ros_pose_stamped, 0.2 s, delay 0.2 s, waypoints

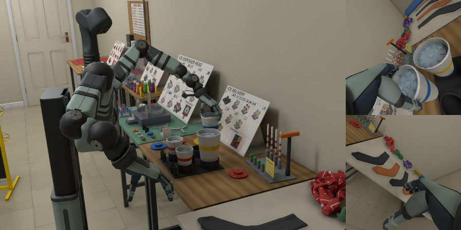R 214 -643 324, 0 0 -100, 100 0 0, 81, tips 13 -10 103, 18 89 104, 3 90 105, -11 90 102. L 564 245 211, 1 1 -100, -76 64 -1, 81, tips 13 5 104, 18 -90 102, 3 -86 105, -11 -83 102. Base. Camera 186 -1502 813, 11 95 -31, 99 -13 -5
right_pose: {position: {x: 0.2137, y: -0.6429, z: 0.3240}, orientation: {x: -0.707, y: -0.707, z: 0.000, w: 0.002}}
right_gripper: {position: 0.0806}
right_thumb: {thumb_x: 0.0125, thumb_y: -0.0103, thumb_z: 0.1033}
right_index: {index_x: 0.0178, index_y: 0.0890, index_z: 0.1043}
right_middle: {middle_x: 0.0033, middle_y: 0.0896, middle_z: 0.1053}
right_ring: {ring_x: -0.0106, ring_y: 0.0899, ring_z: 0.1022}
left_pose: {position: {x: 0.5639, y: 0.2454, z: 0.2114}, orientation: {x: -0.421, y: 0.907, z: 0.000, w: 0.007}}
left_gripper: {position: 0.0806}
left_thumb: {thumb_x: 0.0126, thumb_y: 0.0054, thumb_z: 0.1039}
left_index: {index_x: 0.0178, index_y: -0.0902, index_z: 0.1025}
left_middle: {middle_x: 0.0031, middle_y: -0.0860, middle_z: 0.1053}
left_ring: {ring_x: -0.0107, ring_y: -0.0831, ring_z: 0.1021}
base: {forward: 0.0000, left: 0.0000, turn_left: 0.000}

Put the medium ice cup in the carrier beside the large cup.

right_pose: {position: {x: 0.2138, y: -0.6430, z: 0.3242}, orientation: {x: -0.707, y: -0.707, z: 0.000, w: 0.001}}
left_pose: {position: {x: 0.5065, y: 0.2690, z: 0.2054}, orientation: {x: -0.419, y: 0.908, z: 0.001, w: 0.001}}
left_gripper: {position: 0.0662}
left_thumb: {thumb_x: 0.0116, thumb_y: -0.0157, thumb_z: 0.1049}
left_index: {index_x: 0.0175, index_y: -0.0712, index_z: 0.1064}
left_middle: {middle_x: 0.0043, middle_y: -0.0699, middle_z: 0.1046}
left_ring: {ring_x: -0.0106, ring_y: -0.0827, ring_z: 0.1022}
base: {forward: -0.0003, left: 0.0001, turn_left: 0.000}
